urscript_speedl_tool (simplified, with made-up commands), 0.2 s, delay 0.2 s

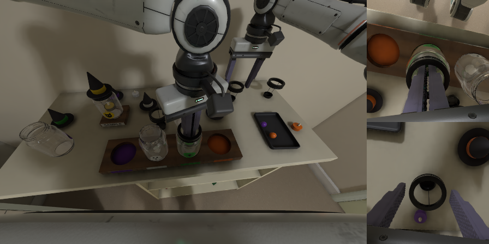R 226 311 445, 0 100 -1, -100 0 0, 80. L 17 298 186, -1 100 0, -90 0 -44, 5. Base. Head 0 52. Camera 1307, 0 79 61, 100 0 0

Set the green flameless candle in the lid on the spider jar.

right: speedl(in_tool([0.000, 0.000, 0.002, 0.00, 0.00, 0.00]), a=5)
right: rq_move(170)
left: speedl(in_tool([-0.002, 0.000, -0.002, 0.00, 0.00, 0.00]), a=5)
left: rq_move(216)
set_base([0.000, 0.000, 0.00])
set_head([0.00, 0.00])
